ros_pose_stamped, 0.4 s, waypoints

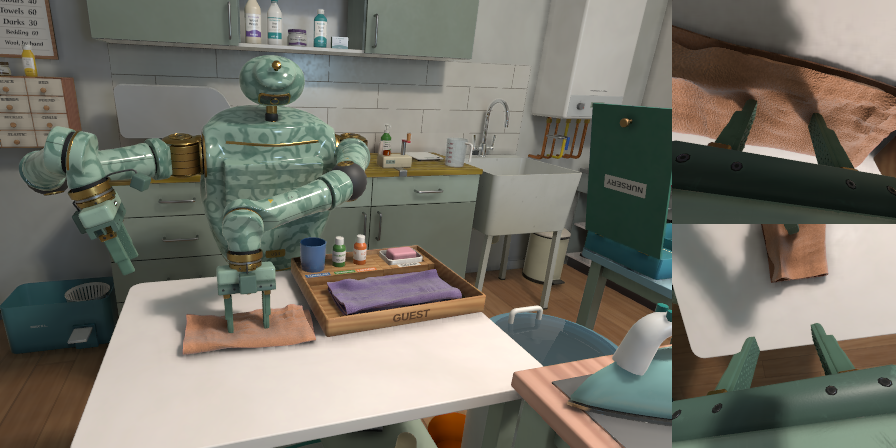R 515 -341 165, -1 30 -95, 100 2 0, 60. L 558 -131 20, 17 -1 -99, 3 100 0, 60. Base. Camera 1315 -215 495, -89 31 -32, 32 95 4
right_pose: {position: {x: 0.5152, y: -0.3405, z: 0.1654}, orientation: {x: -0.693, y: -0.705, z: -0.106, w: 0.107}}
right_gripper: {position: 0.0602}
left_pose: {position: {x: 0.5579, y: -0.1309, z: 0.0197}, orientation: {x: 0.014, y: 0.996, z: -0.001, w: 0.085}}
left_gripper: {position: 0.0599}
base: {forward: 0.0000, left: 0.0000, turn_left: 0.000}

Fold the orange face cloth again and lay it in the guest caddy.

right_pose: {position: {x: 0.5155, y: -0.3407, z: 0.1652}, orientation: {x: -0.693, y: -0.705, z: -0.105, w: 0.108}}
left_pose: {position: {x: 0.5572, y: -0.1305, z: 0.0160}, orientation: {x: 0.014, y: 0.996, z: -0.001, w: 0.086}}
left_gripper: {position: 0.0468}
